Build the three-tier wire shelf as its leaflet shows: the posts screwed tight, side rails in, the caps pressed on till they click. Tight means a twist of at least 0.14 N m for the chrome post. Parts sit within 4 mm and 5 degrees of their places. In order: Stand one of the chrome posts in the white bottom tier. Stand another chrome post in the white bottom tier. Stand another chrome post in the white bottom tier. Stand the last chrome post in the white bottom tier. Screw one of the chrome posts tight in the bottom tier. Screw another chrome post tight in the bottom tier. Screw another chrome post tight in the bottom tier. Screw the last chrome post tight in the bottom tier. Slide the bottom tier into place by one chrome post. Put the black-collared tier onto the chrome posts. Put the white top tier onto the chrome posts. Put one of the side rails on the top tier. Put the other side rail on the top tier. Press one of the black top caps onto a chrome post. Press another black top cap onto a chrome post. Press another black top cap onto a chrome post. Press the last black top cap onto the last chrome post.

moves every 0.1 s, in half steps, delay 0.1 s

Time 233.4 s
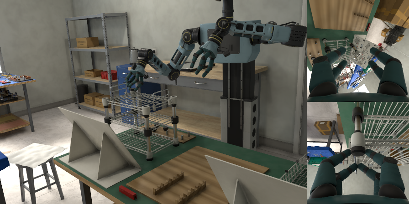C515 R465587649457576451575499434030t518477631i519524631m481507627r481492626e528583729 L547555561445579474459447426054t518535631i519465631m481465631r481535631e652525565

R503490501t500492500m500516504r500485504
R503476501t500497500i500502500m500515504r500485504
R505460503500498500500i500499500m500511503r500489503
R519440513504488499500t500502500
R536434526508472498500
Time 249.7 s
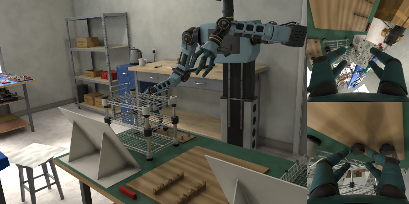C515 R493648647504576435600500506039t519472631i519528631m481527631r481473631e546588733 L547555561445579474459447426054t518535631i519465631m481465631r481535631e652525565

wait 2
R501504502t500511500i500489500m500490500r500510500
R503510501
Rt500502500i500497500m500497500r500503500
R503506501t500508497i500484494m500486495r500514495
Rt500517492i500470486m500475487r500526487
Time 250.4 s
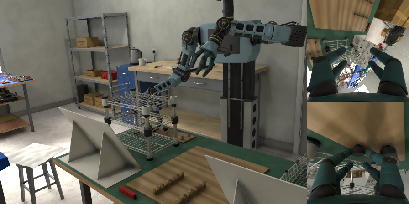C515 R493649647504576435600500506029t519478631i519523632m481519631r481481631e546588733 L547555561445579474459447426054t518535631i519465631m481465631r481535631e652525565

Rt500525489i500463480m500466481r500534481
Rm500476485r500524485
R501498502t500525489i500461479m500480488r500520488
R503488501
R503470501e503500503
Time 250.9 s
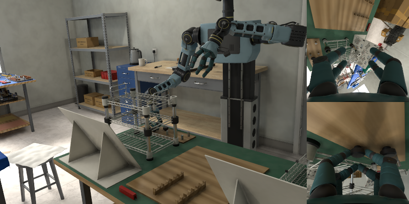C515 R493650647504576435600500506026t519479630i519521631m481505625r481495625e546588733 L547555561445579474459447426054t518535631i519465631m481465631r481535631e652525565

R503438501e502496512
R501406502e498492520
R501372502e490486526
R501348502e481484525
R503332501e471482522
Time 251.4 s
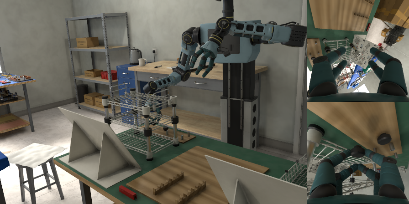C515 R493637648503576435600500506025t519479630i519521631m481505625r481495625e547587736 L547555561445579474459447426054t518535631i519465631m481465631r481535631e652525565

R503324501e461482515
R504322501e449480506
R503320501e437478495
R504320499e426476484
R506326492501502497500e413474471
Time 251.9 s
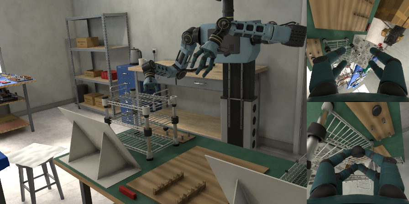C515 R493604648503576435600501505025t519479630i519521631m481505625r481495625e539583739 L547555561445579474459447426054t518535631i519465631m481465631r481535631e652525565

R514360458503512491500
R525402419508524485500
R544450368509536482500e422488386
R565480335510542486500e445498354
R590482316507544496500e468502328
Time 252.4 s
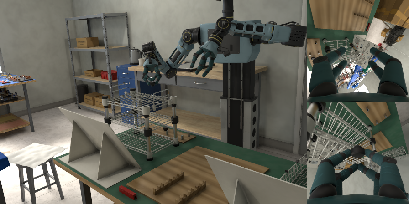C515 R495579640502578438600496498025t519479630i519521631m481505625r481495625e522579728 L547555561445579473459447426054t518535631i519465631m481465631r481535631e652525565

R607470315500542506500e492498316
R615464333492538515500e513496330
R611474360488532521500
R584508406488522516500
R549544449
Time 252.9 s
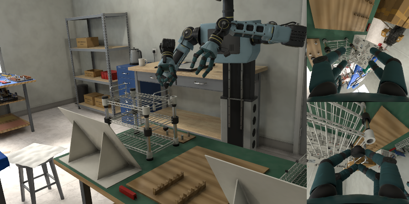C515 R514575603483579442595497468025t519479630i519521631m481505625r481495625e520579696 L547555561445579474459447426054t518535631i519465631m481465631r481535631e652525565

R521556481
R505552496
R501532502
hold
hold
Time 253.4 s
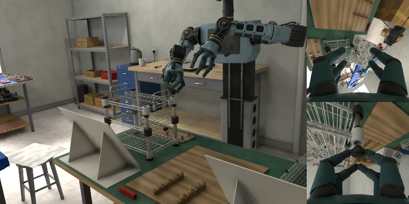C515 R520583597476577440593500463025t519479630i519521631m481505625r481495625e524581694 L547555561445579474459447426054t518535631i519465631m481465631r481535631e652525565

hold
hold
R501500504
R501502502
R500504500
R502506499t500524490i500461477
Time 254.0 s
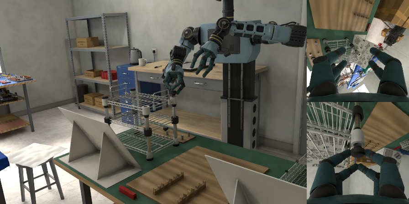C515 R520584597476576440593500463025t519479630i519521631m481505625r481495625e524582695 L547555561445579474459447426054t518535631i519465631m481465631r481535631e652525565

R502510499
R503512501
R501512502
R501512502
R501514502
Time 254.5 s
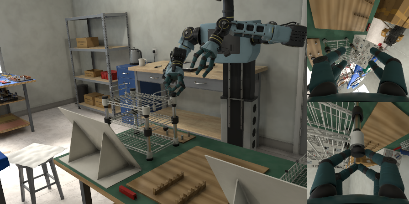C515 R520586596476576440593500463025t519479630i519521631m481505625r481495625e525582695 L547555561445579474459447426054t518535631i519465631m481465631r481535631e652525565

R501514502
R501512502
R501512502
R501514502
R501518502
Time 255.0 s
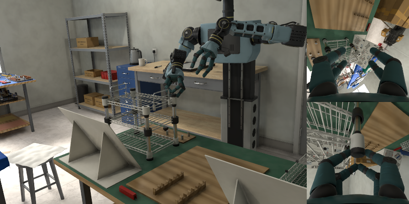C515 R520588596476576440593500463025t519479630i519521631m481505625r481495625e525582696 L547555561445579474459447426054t518535631i519465631m481465631r481535631e652525565

R501518502
R501518502
R500500500t500525489i500462479
hold
hold
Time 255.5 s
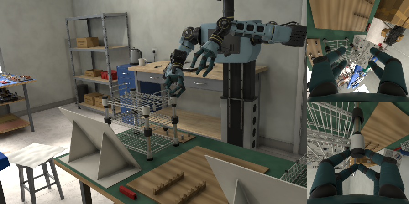C515 R520588597476576440593500463025t518479630i519521630m481505625r481495625e525582697 L547555561445579474459447426054t518535631i519465631m481465631r481535631e652525565

hold
hold
hold
R501496502
R501492502
R501490502
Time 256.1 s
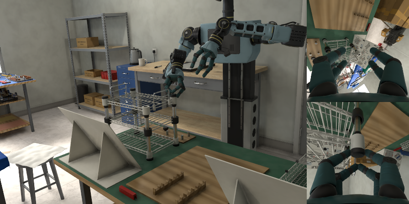C515 R520588596477577440593500463025t519479630i519521631m481505625r481495625e525582696 L547555561445579474459447426054t518535631i519465631m481465631r481535631e652525565

hold
hold
hold
hold
hold
Rt500519493i500469486m500484491r500516491
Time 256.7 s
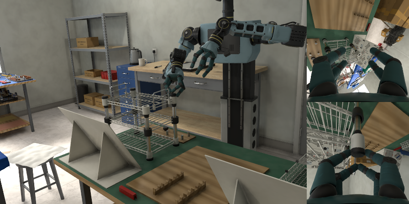C515 R520587596477576440593499463026t519479630i519521631m481505625r481495626e525582696 L547555561445579474459447426054t518535631i519465631m481465631r481535631e652525565

R503498501t500507498i500489496m500495497r500505497
Rt500499500i500501500m500501500r500499500
Rt500497500i500503500m500503500r500497500
R503498503t500495500i500505500m500505500r500495500
Rt500493500i500505500m500514503r500486503
Rt500494501m500516504r500484504
Rt500499501i500501500m500515504r500485504
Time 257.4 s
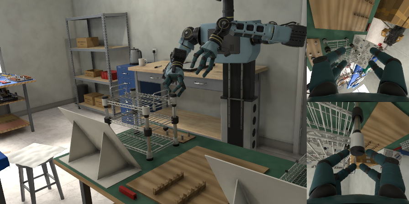C515 R520587596476576440593500463038t519472630i519527631m481514627r481486627e525582696 L547555561445579474459447426054t518535631i519465631m481465631r481535631e652525565

Rm500510503r500490503
Rr500494502
Rm500503501
R501496502
R501490502
R501474502r500499500
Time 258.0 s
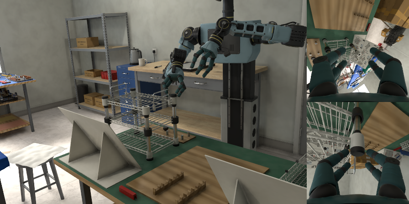C515 R520587596476576440593500463038t519473631i519527631m481526631r481474631e525582696 L547555561445579474459447426054t518535631i519465631m481465631r481535631e652525565

R500458506500498500500
R495436525503490501500m500501500
R490426549504480501500
R482456588509464501500
R474502622511450501500e470492617
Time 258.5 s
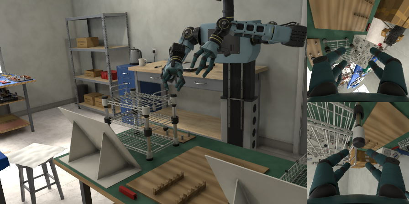C515 R519578599479577440594500467038t519473631i519527631m481527631r481473631e522580694 L547555561445579474459447426054t518535631i519465631m481465631r481535631e652525565

R470546642513442500500e482492661
R468568651515438501500e494482678
R470582650515440501500e508470678
R471590646515444501500e521460665
R473598639513448500500e532458647
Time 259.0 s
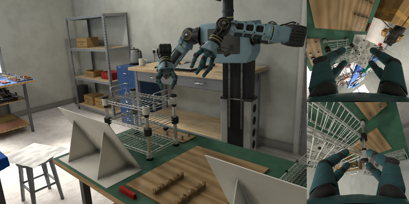C515 R514583622497581441600502498038t519473631i519527631m481528631r481473631e518577723 L547555561445579474459447426054t518535631i519465631m481465631r481535631e652525565

R474606630513450500500e539460622
R479622612511456501500
R486638586509464501500
R496652545507476502500
R506656511e528528489
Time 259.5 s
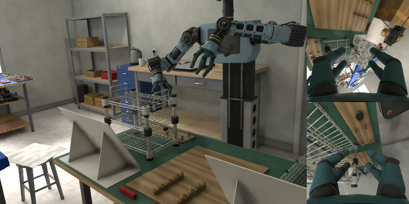C515 R509607648517585451594501535038t519473631i519527631m481528631r481473631e526571746 L547555561445579474459447426054t518535631i519465631m481465631r481535631e652525565

R510648491e526540471
R509632489e525540467
R508602493
R506570498
R504540501
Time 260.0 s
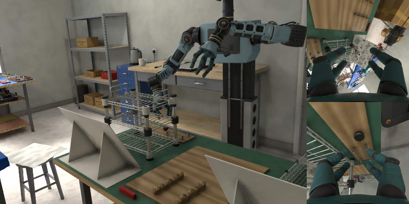C515 R510633649520586454592500540038t519473631i519527631m481528631r481473631e531577743 L547555561445579474459447426054t518535631i519465631m481465631r481535631e652525565

hold
hold
hold
hold
hold
hold
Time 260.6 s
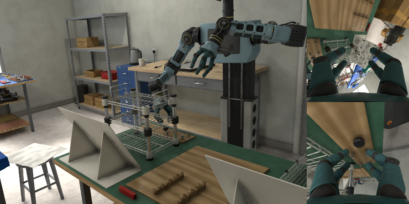C515 R510640649519587454592501540038t519473631i519527631m481528631r481473631e532578742 L547555561445579474459447426054t518535631i519465631m481465631r481535631e652525565

hold
R502498499
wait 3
R504506499
R505516496
R506532494
R508542491
R508542493
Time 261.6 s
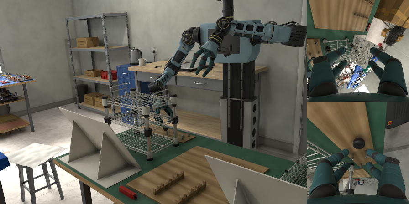C515 R510642648519587454592501540038t519473631i519527631m481528631r481473631e532579741 L547555561445579474459447426054t518535631i519465631m481465631r481535631e652525565

R507532496
R504518499
hold
hold
hold
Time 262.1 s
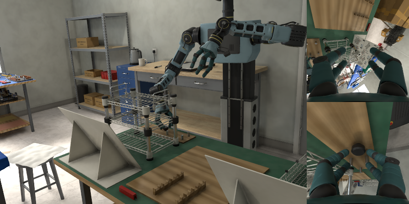C515 R511649647519587454592501540038t519473631i519527631m481528631r481473631e533581739 L547555561445579474459447426054t518535631i519465631m481465631r481535631e652525565

R502506499t500506500i500494500m500495500r500506500
R502510499t500503500i500497500m500497500r500504500
Rt500510497i500484496m500484496r500517495
R501506502t500505500i500495500m500496500r500505500
Rt500499500i500501500m500497500r500504500
Rm500499502r500500502
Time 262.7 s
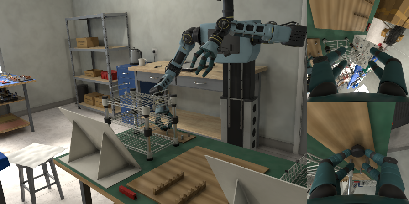C515 R511650647519586454592501540028t519478631i519523631m481518629r481483630e533581738 L547555561445579474459447426054t518535631i519465631m481465631r481535631e652525565

Rt500501500i500499500m500499501r500499501
R503498501t500512497i500482495m500486495r500515495
R503486501t500521492i500468486m500473486r500528485
R503470501t500526488i500461479m500467480r500534479
R503442501i500463480m500477486r500523485e492490513
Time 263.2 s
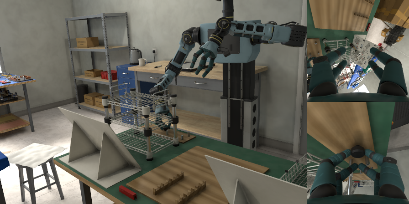C515 R511649647519587454592501540026t519479630i519522631m481506626r481495626e533581738 L547555561445579474459447426054t518535631i519465631m481465631r481535631e652525565

R503412501t500524490i500462480e487484519
R503380501i500463480m500480488r500520487e480476523
R503356501i500463481r500520488e471468522
R503340501e464464518
R503332501t499522491i500464481m500481489r500519488e459464511
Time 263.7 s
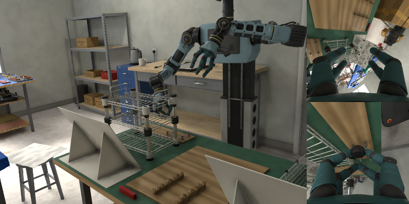C515 R511629647519587454592501539025t519480630i519522631m481506626r481496626e531577743 L547555561445579474459447426054t518535631i519465631m481465631r481535631e652525565

R504330501r500519488e454466502
R504328501i500465482m500482489e449468491
R503328501t500522492r500518489e443468480
R497328499499502498500e438468469
R481334485496510495500e432466452
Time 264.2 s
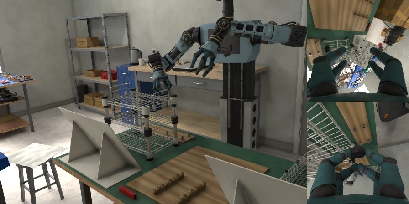C515 R511596647518587454592501539025t518480630i519522631m481506626r481496626e522570744 L547555561445579474459447426054t518535631i519465631m481465631r481535631e652525565

R456348466493522490500t500521492i500466483m500483490r500517490e429468436
R416392432488540483500i500467484m500484491e439480421
R380440400482558476500t500520492r500516490
R364484369482568470500i500468485m500485492r500515491
R364510350484572469500t501519493
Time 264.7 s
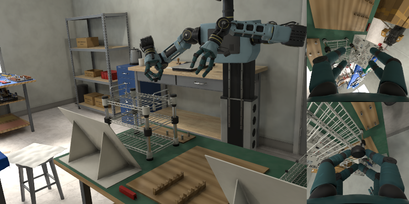C515 R498573636515582445598494518026t518480630i519522631m481506626r481495626e510565732 L547555561445579473459447426054t518535631i519465631m481465631r481535631e652525565

R385522331490570470500e481510342
R412524314498564473500e490498323
R447518301507558481500e499478305
R480508290513550489500i499469486m500486492r500514492
R512488288520544504500
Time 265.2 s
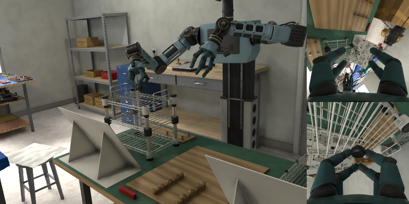C515 R477578601506579439594474476026t519480630i519522631m481506626r481495626e506566701 L547555561445579473459447426054t518535631i519465631m481465631r481535631e652525565

R537472293524540517500
R553468315525536534500
R557478348524530543500
R542508401518520538500
R524538450
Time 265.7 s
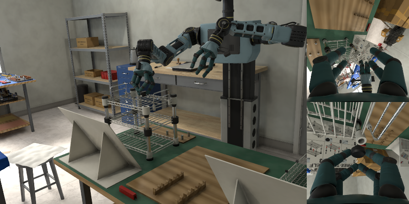C515 R482575566485587452587489453026t519480630i519522631m481506626r481495626e515548663 L547555561445579474459447426054t518535631i519465631m481465631r481535631e652525565

R510550484
R502546499
R499528504499502503500
R501514504
hold
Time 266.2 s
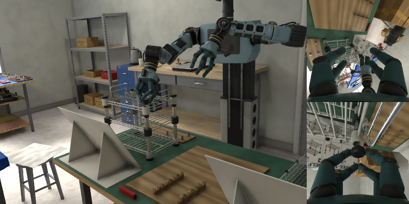C515 R485583560474587457585500448026t519480630i519522631m481506626r481495626e521545657 L547555561445579474459447426054t518535631i519465631m481465631r481535631e652525565

hold
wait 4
R502498506
hold
R500498506
hold
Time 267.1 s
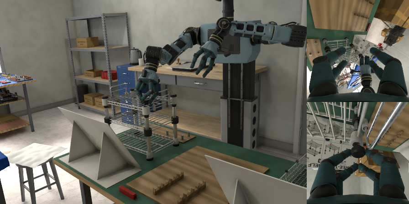C515 R485583560473586457585500448026t519480630i519522631m481506626r481495626e521546657 L547555561445579474459447426054t518535631i519465631m481465631r481535631e652525565

hold
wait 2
R499500504
R497504503
R495508504
R495510504
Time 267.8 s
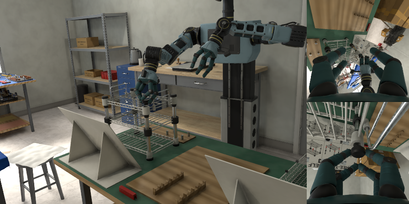C515 R484584560473586457585500448026t519480630i519522631m481506626r481495626e521546657 L547555561445579474459447426054t518535631i519465631m481465631r481535631e652525565

R499512503
R501512504
R501512504
R501512504
R501512504
